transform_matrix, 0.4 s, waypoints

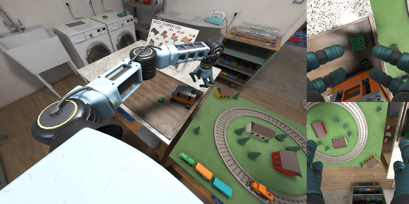R 546 -166 1301, 0 0 -100, 0 100 0, 112, tips 19 -66 131, 19 66 131, -19 66 131, -19 -66 131. L 647 134 981, 16 -4 -99, -31 -95 -1, 32, tips 19 24 109, 19 -24 109, -19 -24 109, -19 24 109. Base. Head 40 53. Camera 112 48 1409, 46 39 -80, 64 -76 0
right matrix: -1.000 0.001 0.000 0.546 0.001 1.000 -0.001 -0.166 0.000 -0.001 -1.000 1.301; gripper: 0.112; thumb: 0.019 -0.066 0.131; index: 0.019 0.066 0.131; middle: -0.019 0.066 0.131; ring: -0.019 -0.066 0.131
left matrix: 0.937 -0.312 0.157 0.647 -0.309 -0.950 -0.044 0.134 0.163 -0.007 -0.987 0.981; gripper: 0.032; thumb: 0.019 0.024 0.109; index: 0.019 -0.024 0.109; middle: -0.019 -0.024 0.109; ring: -0.019 0.024 0.109
base: 0.000 0.000 0.000
head: 0.700 0.919

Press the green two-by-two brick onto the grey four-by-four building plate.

right matrix: -1.000 0.001 0.001 0.546 0.001 1.000 0.000 -0.166 -0.001 0.000 -1.000 1.301
left matrix: 0.960 -0.133 0.247 0.667 -0.130 -0.991 -0.029 0.131 0.248 -0.005 -0.969 0.927; thumb: 0.019 0.025 0.109; ring: -0.019 0.023 0.109
base: -0.001 0.000 0.000
